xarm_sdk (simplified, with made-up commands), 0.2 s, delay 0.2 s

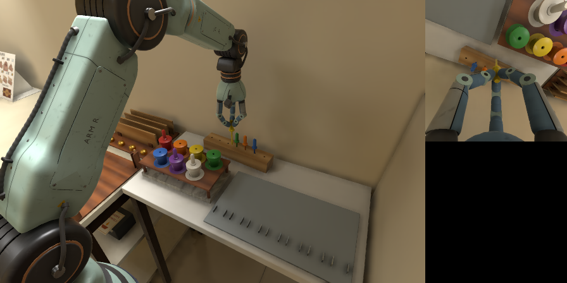R 555 72 215, 0 -1 -100, -3 100 -1, 7, tips 0 -10 146, 11 6 146, -11 7 146. Base. Camera 11 -340 644, 59 55 -60, 65 -76 -5
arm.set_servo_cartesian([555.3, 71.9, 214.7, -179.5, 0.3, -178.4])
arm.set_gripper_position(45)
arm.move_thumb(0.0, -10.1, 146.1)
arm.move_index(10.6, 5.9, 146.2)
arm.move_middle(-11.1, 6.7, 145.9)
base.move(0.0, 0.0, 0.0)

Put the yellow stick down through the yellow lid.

arm.set_servo_cartesian([492.5, 139.6, 227.6, -179.7, -0.1, -178.4])
arm.set_gripper_position(0)
arm.move_thumb(0.0, -0.2, 140.9)
arm.move_index(-2.6, -1.5, 138.5)
arm.move_middle(1.7, -0.8, 138.3)
base.move(0.0, -0.1, 0.0)
